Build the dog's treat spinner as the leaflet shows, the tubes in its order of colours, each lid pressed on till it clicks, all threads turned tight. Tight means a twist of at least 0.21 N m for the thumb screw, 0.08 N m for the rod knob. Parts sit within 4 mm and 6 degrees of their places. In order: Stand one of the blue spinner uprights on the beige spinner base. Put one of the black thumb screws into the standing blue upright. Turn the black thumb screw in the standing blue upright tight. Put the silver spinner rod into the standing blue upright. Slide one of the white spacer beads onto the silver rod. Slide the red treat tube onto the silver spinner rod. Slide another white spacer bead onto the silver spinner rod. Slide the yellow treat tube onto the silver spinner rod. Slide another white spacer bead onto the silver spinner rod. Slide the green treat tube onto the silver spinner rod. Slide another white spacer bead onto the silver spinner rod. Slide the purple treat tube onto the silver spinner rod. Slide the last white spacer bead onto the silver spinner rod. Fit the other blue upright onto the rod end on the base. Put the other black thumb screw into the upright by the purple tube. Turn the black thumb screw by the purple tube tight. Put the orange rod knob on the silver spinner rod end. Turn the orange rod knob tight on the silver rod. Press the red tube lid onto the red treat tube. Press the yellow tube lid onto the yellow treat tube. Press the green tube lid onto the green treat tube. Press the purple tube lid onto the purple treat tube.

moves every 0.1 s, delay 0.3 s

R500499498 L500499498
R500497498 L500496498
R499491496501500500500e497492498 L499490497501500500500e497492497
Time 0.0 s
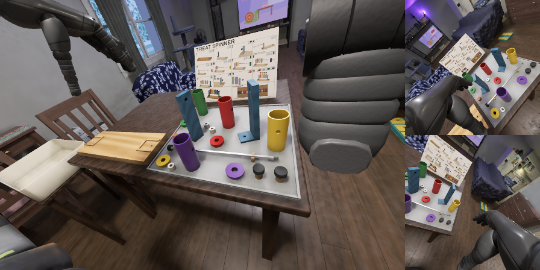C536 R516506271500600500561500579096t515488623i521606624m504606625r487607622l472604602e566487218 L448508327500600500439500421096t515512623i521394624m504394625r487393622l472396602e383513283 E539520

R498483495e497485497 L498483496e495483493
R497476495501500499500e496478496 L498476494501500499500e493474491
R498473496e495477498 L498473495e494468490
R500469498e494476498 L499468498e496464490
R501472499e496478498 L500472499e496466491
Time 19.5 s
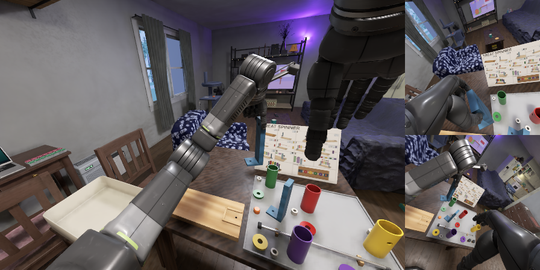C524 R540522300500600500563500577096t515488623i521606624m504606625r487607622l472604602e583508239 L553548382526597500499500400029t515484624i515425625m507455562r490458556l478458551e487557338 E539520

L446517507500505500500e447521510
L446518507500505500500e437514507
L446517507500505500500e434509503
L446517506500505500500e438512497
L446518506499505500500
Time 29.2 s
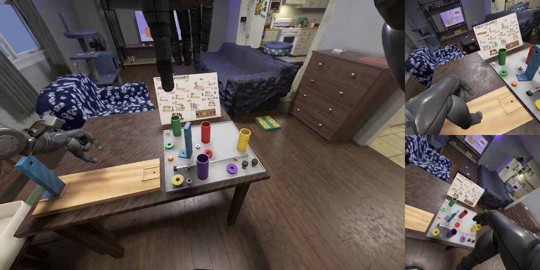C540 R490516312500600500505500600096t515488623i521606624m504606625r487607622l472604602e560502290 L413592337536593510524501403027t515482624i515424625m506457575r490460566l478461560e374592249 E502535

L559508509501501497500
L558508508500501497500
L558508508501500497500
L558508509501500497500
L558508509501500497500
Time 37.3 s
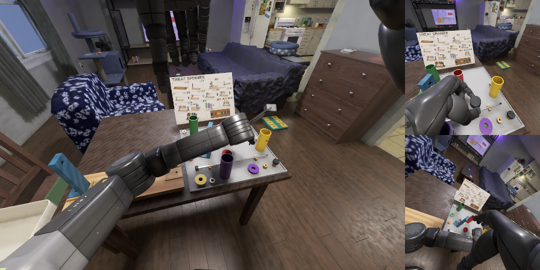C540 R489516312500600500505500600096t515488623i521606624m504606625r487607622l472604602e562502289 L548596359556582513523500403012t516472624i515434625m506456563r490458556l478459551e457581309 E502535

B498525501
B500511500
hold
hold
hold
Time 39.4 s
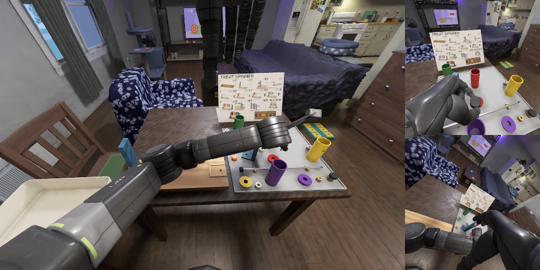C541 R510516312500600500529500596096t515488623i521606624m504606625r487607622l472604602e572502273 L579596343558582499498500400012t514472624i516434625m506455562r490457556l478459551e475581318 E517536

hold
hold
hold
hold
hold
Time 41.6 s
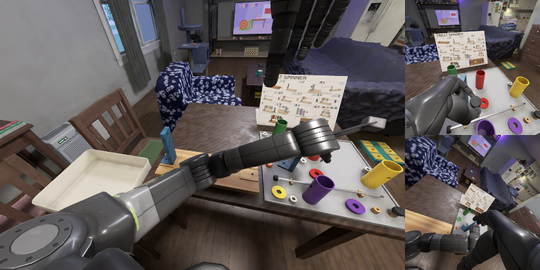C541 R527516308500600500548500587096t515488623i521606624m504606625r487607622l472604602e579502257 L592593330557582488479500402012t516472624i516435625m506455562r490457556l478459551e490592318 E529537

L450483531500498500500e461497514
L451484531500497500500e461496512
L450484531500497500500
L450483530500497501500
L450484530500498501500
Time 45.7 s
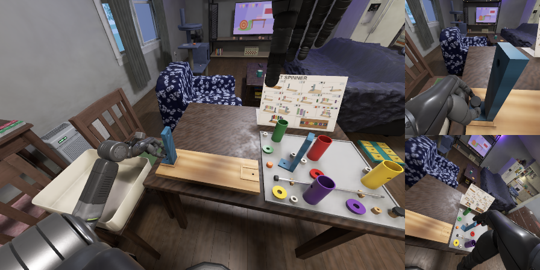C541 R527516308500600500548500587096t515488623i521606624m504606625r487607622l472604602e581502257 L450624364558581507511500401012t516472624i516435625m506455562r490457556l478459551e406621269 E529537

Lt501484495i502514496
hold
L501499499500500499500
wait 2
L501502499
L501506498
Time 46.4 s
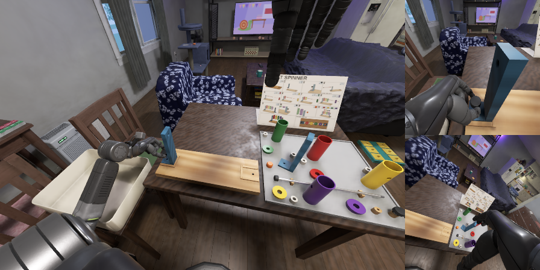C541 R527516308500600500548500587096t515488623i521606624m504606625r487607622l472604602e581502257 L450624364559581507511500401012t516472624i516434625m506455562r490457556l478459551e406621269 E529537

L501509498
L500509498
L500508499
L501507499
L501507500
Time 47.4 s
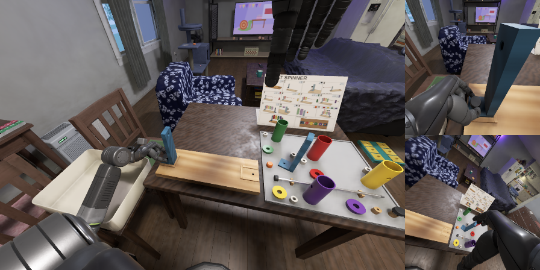C541 R527516308500600500549500587096t515488623i521606624m504606625r487607622l472604602e581502257 L450631364559580506510500401013t516472624i516435625m506455562r490457556l478459551e407623266 E529537

L500501503500522500500
L500501503500521500500
L500500502500514500500
hold
Lt499483495
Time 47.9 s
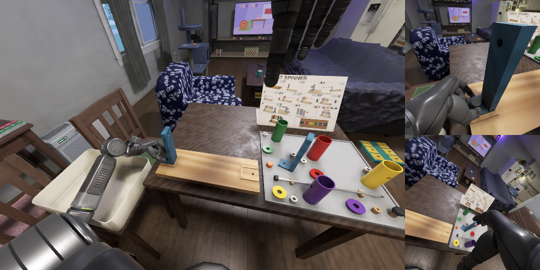C541 R527516308500600500548500587096t515488623i521606624m504606625r487607622l472604602e581502257 L450631365558580486476501403013t517473624i516435625m506455562r490457556l478459551e401617274 E529537

hold
hold
Lt499491498i500507498
Lt501500500i500501500
Lt500501500i500499500
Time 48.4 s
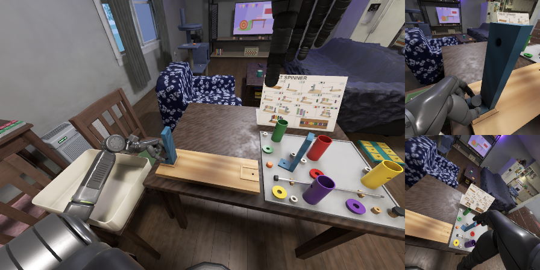C541 R527516308500600500549500587096t515488623i521606624m504606625r487607622l472604602e581502257 L450631365557580482468501405013t517473624i516435625m506455562r490457556l478459551e400615278 E529537

Lt500501500i500498500
Lt499502500i500498500
Lt499502500i500497500
L501499499t499503500
Lt499503500i500498500m500501504r500501502l500501502
Li500498500m500502507r500502506l500502505
Lt499501500i500498500m500502508r500501504l500501504
Lm500501507r500503504
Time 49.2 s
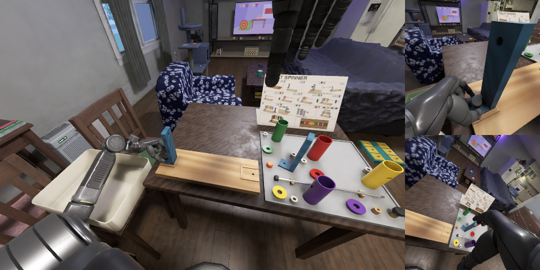C541 R527516308500600500548500587096t515488623i521606624m504606625r487607622l472604602e581502257 L450631365557580481468501405019t517477625i516431625m506455562r490457556l478459551e400615278 E529537

Lm500500505r500501505l501501503
Lt499500500m500500502
Lm500499502r500499503l501501503
Li499500500r500500502
L501499499500499500500l500500501
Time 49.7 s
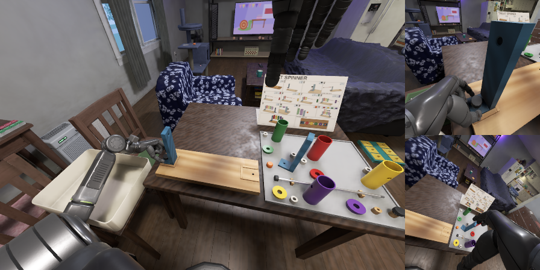C541 R527516308500600500548500587096t515488623i521606624m504606625r487607622l472604602e581502257 L450631365557580481468501405021t516479625i516428625m506457573r490460564l479461557e400615277 E529537

L500498494499495499500l500499501
L499497489499491498500
L504497488499493497500
L511498493499497496500
L514499508499500496500i501504500
L511500521499500496500i501505500
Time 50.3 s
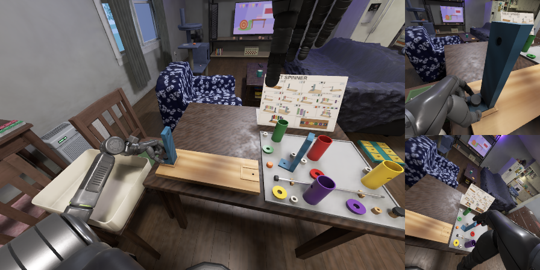C541 R527516308500600500548500587096t515488623i521606624m504606625r487607622l472604602e581502257 L450631363559579484474500403022t515479625i515427625m506456574r490460566l479461559e400616274 E529537

L500500519499500496500
L490500509499500496500i500501500
L485499507500500496500i500499500
L486499507500500496500t497494499
L485499492500500496500t497491499e500503491
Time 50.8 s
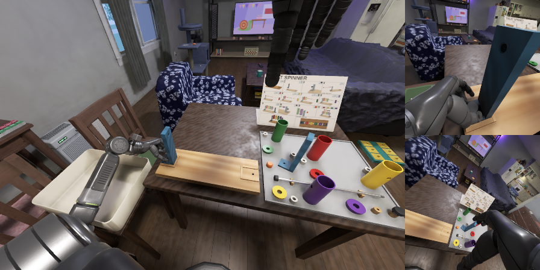C541 R527516308500600500549500587096t515488623i521606624m504606625r487607622l472604602e581502257 L454631367564575484477500403026t516483625i515428625m506456574r490460566l479461559e403617277 E529537

L486499475499500497500t497488498e499506475
L497500476499500497500t499493499i500501500e501507478
L510498490499500496500t501500500
L517499497499500496500t501503501
L519500498499501496500
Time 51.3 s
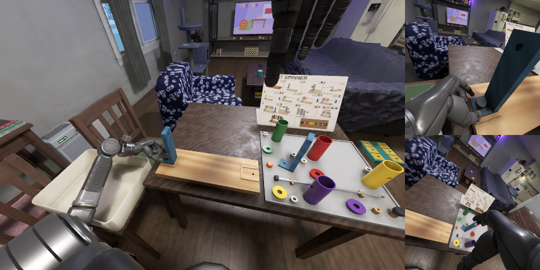C541 R527516308500600500548500587096t515488623i521606624m504606625r487607622l472604602e581502257 L447631364569570483477500403021t514478624i515427625m506456574r490460566l479461559e403618274 E529537

L517501508499501496500
L512500520499501496500i500505499
L500499519499500496500i500502500
L490500509499500497500
L485500507499499496500t499495499i500499500
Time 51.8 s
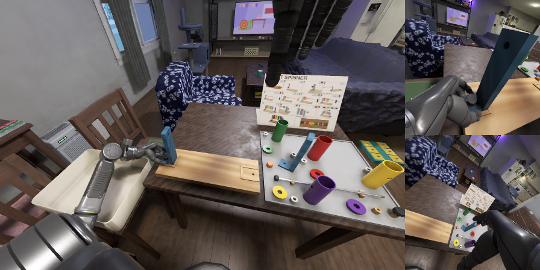C541 R528516308500600500548500587096t515488623i521606624m504606625r487607622l472604602e581502257 L453631362574565482477500403022t515478625i515427626m506456574r490460566l479461559e406620272 E529537

L485499507500499497500t498493499
L484499492500500496500t497490499
L486499475500500497500t497488498
L497499476
L510498490500500499500t500501500
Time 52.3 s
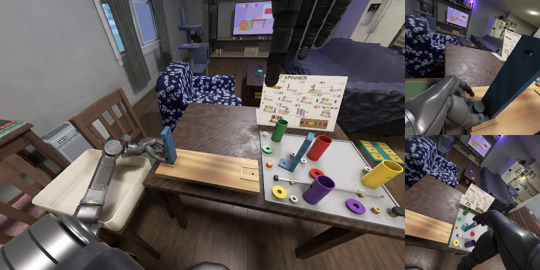C541 R527516308500600500549500587096t515488623i521606624m504606625r487607622l472604602e581502257 L450631369578560481477500403030t517487625i515428625m506456574r490460566l479461559e407619278 E529537

L518498497i500501500
L520499498t501503501i501503500
L518500508i501505500
L512500520i501506500
L500499519i500502500
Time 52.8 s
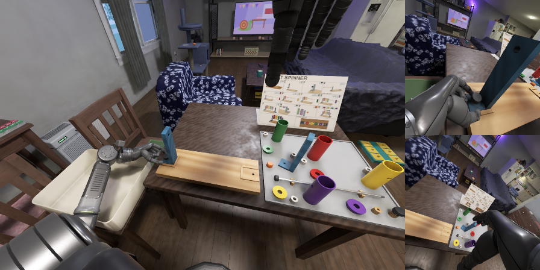C541 R528516308500600500548500587096t515488623i521606624m504606625r487607622l472604602e581502257 L449631362580557482477500403022t514477624i514424625m506456574r490460566l479461559e407621271 E529537

L490499509
L486498507i500499500
L485498507t498493499
L485498492t498491499
L486498474t498488498
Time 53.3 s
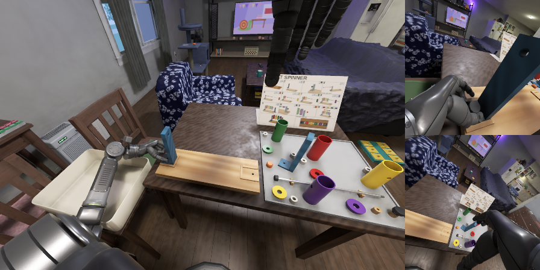C541 R527516308500600500549500587096t515488623i521606624m504606625r487607622l472604602e581502257 L452631367580557480476500403027t517484625i515429625m506456574r490460566l479461559e408621277 E529537

L498499476t499494499
L510498490t500501500
L518499497i500502500
L520499497
L518500508i500505499
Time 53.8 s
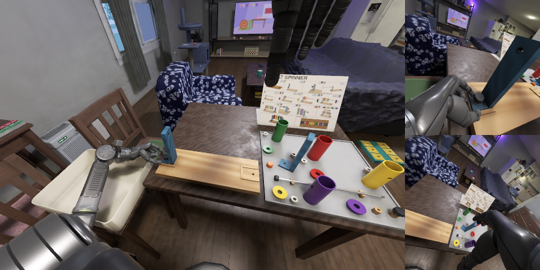C541 R527516308500600500548500587096t515488623i521606624m504606625r487607622l472604602e581502257 L446631362580557482477500403020t514476624i515426626m506456574r490460566l479461559e406620271 E529537

L513499520i500507499
L501499519i500503499
L490500509i500500501
L485499507
L485499507t498494499i500499500
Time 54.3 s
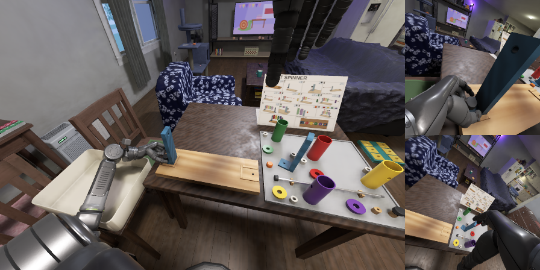C541 R528516308500600500549500587096t515488623i521606624m504606625r487607622l472604602e581502257 L453631365580557481477500403021t515478624i515428625m506456574r490460566l479461559e408621275 E529537

L485498491t497491499
L485498474t497489499
L490498473t499494499
Lt501500500
Lt501502500
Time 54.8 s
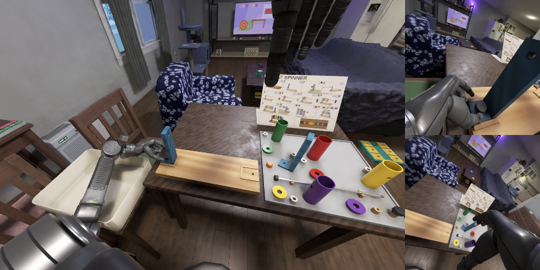C541 R527516308500600500549500587096t515488623i521606624m504606625r487607622l472604602e581502257 L448631368580557481477500403025t515482624i515428625m506456574r490460566l479461559e407620277 E529537

hold
Li500503500
L505499500
L512499502i500503500
L518499501i501503500
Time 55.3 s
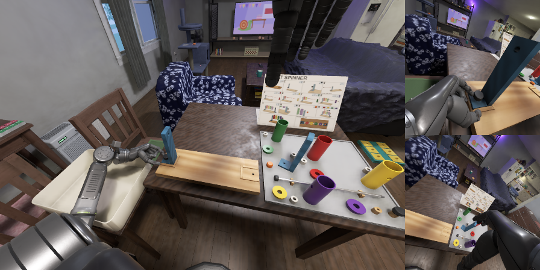C541 R527516308500600500548500587096t515488623i521606624m504606625r487607622l472604602e581502257 L445631361580557481477500403022t515478624i515426625m506456574r490460566l479461559e405620271 E529537

L521500497i501504500
L520500501
L516500514i501507500
L506499521i501506499
L494499514i500500499
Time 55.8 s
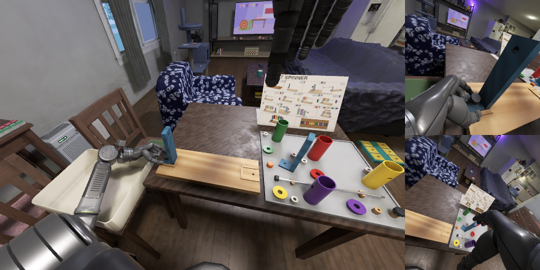C541 R528516308500600500548500587096t515488623i521606624m504606625r487607622l472604602e581502257 L450631362580557482477501403023t515478624i514424626m506456574r490460566l479461559e407621271 E529537

L487500507t500499500i500498500
L485499508t498495500
L485498501t497493500
L485498481t497490499
L492499473t498490499
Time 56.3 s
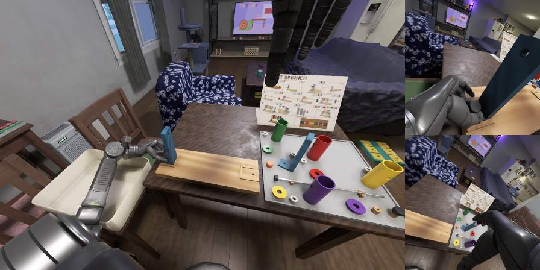C541 R527516308500600500549500587096t515488623i521606624m504606625r487607622l472604602e580502257 L452631367580557481476500403026t517484625i515430625m506456574r490460566l479461559e407620277 E529537

L504499483t500498500
L515498495t500502500
L520499496t501503500
L519499501
L516500515i501506499
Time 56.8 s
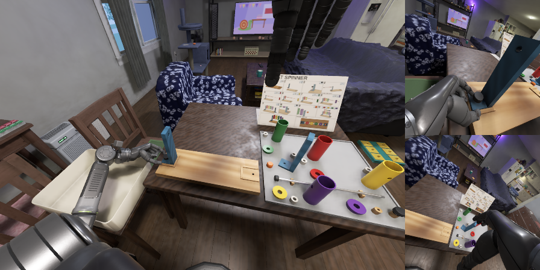C541 R527516308500600500548500587096t515488623i521606624m504606625r487607622l472604602e581502257 L447631362580557482477501403020t514476624i515426626m506456574r490460566l479461559e406620271 E529537

L507499522i500505499
L495499514i500501500
L487499507
L485499508t498495499i500499500
L485498501t497492499
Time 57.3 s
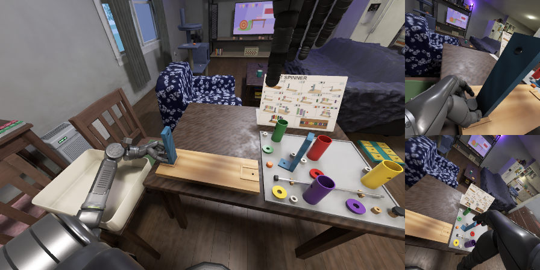C541 R527516308500600500548500587096t515488623i521606624m504606625r487607622l472604602e581502257 L454631366580557481476500403023t515480624i516428625m506456574r490460566l479461559e408621276 E529537

L484498481t497489499
L491498473t498490499
L505499483t500498500
L515498495t501502500
L520499496
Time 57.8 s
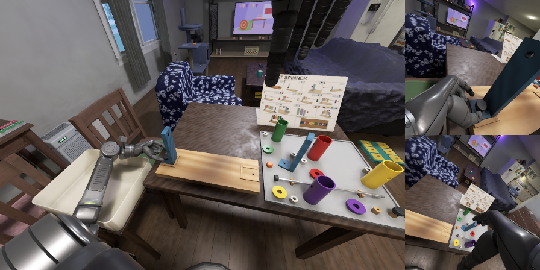C541 R527516308500600500549500587096t515488623i521606624m504606625r487607622l472604602e581502257 L447631366580557481477500403022t515479624i516428625m506456574r490460566l479461559e406620275 E529537

L519500502i500504500
L516500515i500506500
L506499521i500505500
L495499514i500501500
L487499507
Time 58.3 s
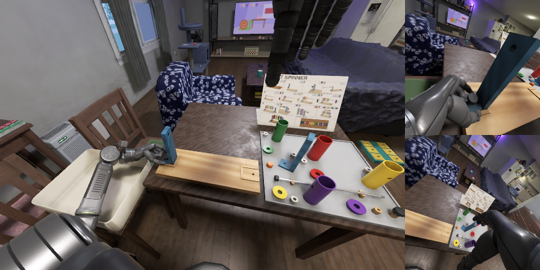C541 R528516308500600500548500587096t515488623i521606624m504606625r487607622l472604602e581502257 L452631362580557481477500403023t515478624i515425625m506456574r490460566l479461559e407621271 E529537

L485499508t498495500
L485498501t497493499
L485498481t497490499
L492498473t498490499
L504499483t500498500
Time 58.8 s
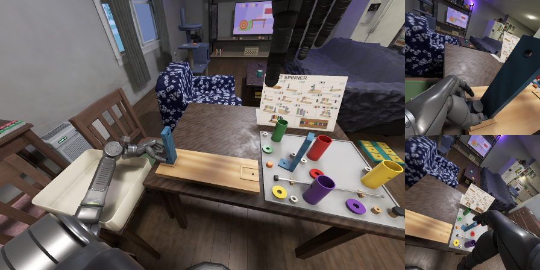C541 R527516308500600500549500587096t515488623i521606624m504606625r487607622l472604602e581502257 L450631368580557481476500403029t517486625i515428625m506456574r490460566l479461559e407620278 E529537

L515498496t501501500
L520499496t501503500
L519500501i501504500
L515500515i501506500
L507499521i501505500
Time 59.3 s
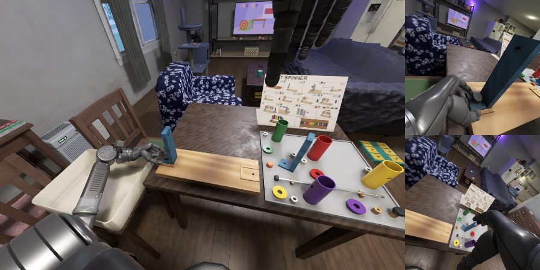C541 R528516308500600500548500587096t515488623i521606624m504606625r487607622l472604602e581502257 L448631362580557482477501403021t515477624i514425625m506456574r490460566l479461559e406621272 E529537

L495499514i500501500
L487499507i500499500
L485499508t498495500
L485498501t497493500
L485498481t497489499
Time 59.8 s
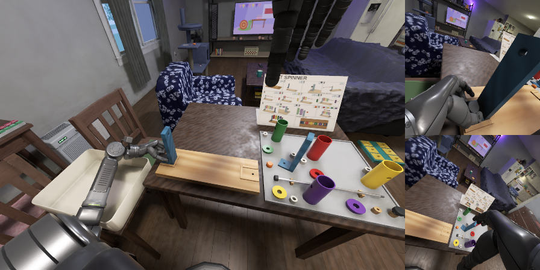C541 R527516308500600500548500587096t515488623i521606624m504606625r487607622l472604602e581502257 L453631367580557481476500403026t517483625i515429626m506456574r490460566l479461559e407620277 E529537

L488499472t498490499
L494499479t500498500
Lt501502500
hold
Li500504499
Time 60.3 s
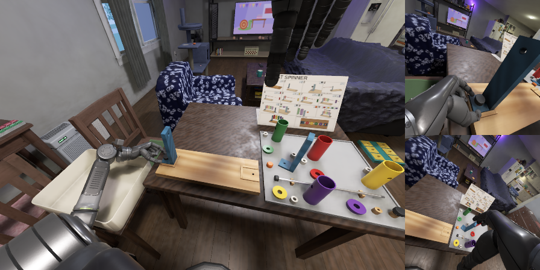C541 R527516308500600500548500587096t515488623i521606624m504606625r487607622l472604602e581502257 L446631362580557481477500403020t514476624i515428626m506456574r490460566l479461559e405620272 E529537

L502499500i500505499
L508499501i500505499
L515499503i501506500
L519499499i501505500
L520499497
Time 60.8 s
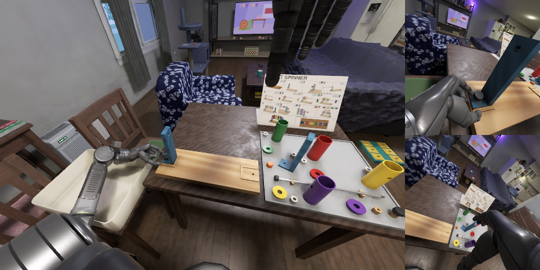C541 R527516308500600500548500587096t515488623i521606624m504606625r487607622l472604602e581502257 L445631361580557481477500403023t515478624i515425625m506456574r490460566l479461559e405620271 E529537

L518499507i501507499
L513499519i501508499
L501499519i501503500
L490500509i500498500
L485499507
